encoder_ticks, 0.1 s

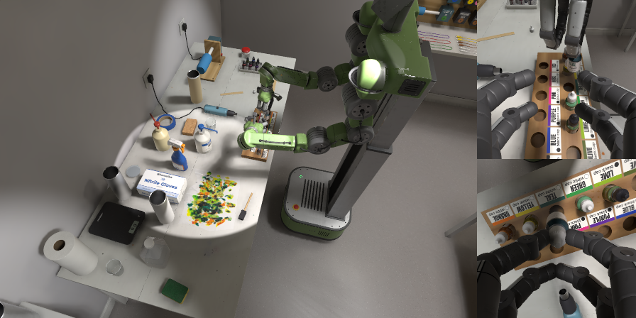R joints -19 -21 78 50 126 140 73, 457 -68 156, -3 0 -100, 31 95 -1, 10, tips 19 -11 146, 18 15 146, -18 4 142, -18 -6 143. L joints 12 -19 66 47 108 -129 44, 474 61 187, 0 -88 -47, -100 0 0, 40, tips 19 27 147, 18 -28 147, -18 -27 147, -18 28 147. Torso joints 741. Base. Camera 319 1092 1328, 14 -56 -82, -97 -25 1
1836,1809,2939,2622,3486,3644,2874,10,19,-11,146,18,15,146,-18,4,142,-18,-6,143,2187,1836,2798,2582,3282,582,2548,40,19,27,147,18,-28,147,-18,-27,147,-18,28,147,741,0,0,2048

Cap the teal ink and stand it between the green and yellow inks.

1837,1811,2916,2635,3501,3624,2887,0,19,19,128,16,-29,115,-18,-27,120,-18,26,120,2187,1836,2798,2582,3282,582,2548,40,19,27,147,18,-28,147,-18,-27,147,-18,27,147,741,0,0,2048
